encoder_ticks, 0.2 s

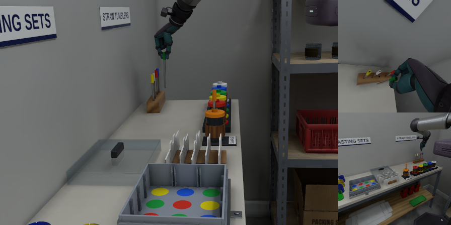R joints -11 92 -77 78 117 48 -49, 644 -294 217, 0 -1 -100, 85 -52 1, 0, tips 15 36 124, 16 58 125, 7 44 66, -10 42 58, -22 41 53. Torso joints 897. Base. Camera 374 1251 385, 16 -95 -25, -99 -16 -5
1919,3091,1169,2938,3376,2599,1490,0,15,36,124,16,58,125,7,44,66,-10,42,58,-22,41,53,897,0,0,2048

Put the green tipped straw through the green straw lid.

1814,3049,1169,3134,3411,2638,1396,0,16,42,123,17,53,124,7,44,66,-10,41,59,-21,41,53,897,0,0,2048
